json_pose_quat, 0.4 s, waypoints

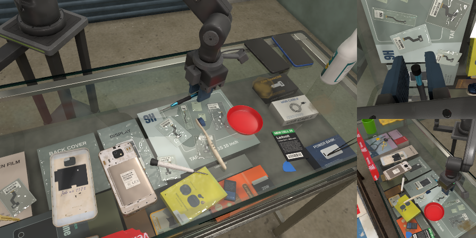R 519 -41 12, 0 0 -100, 84 -54 0, 24. Camera 609 -551 537, -16 60 -79, 92 38 10
{"arm": {"position": [0.519, -0.041, 0.012], "rotation": [0.000, 0.879, 0.478, -0.002], "gripper": 0.024}}

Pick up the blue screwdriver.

{"arm": {"position": [0.517, -0.043, 0.012], "rotation": [0.000, 0.879, 0.478, 0.004], "gripper": 0.021}}
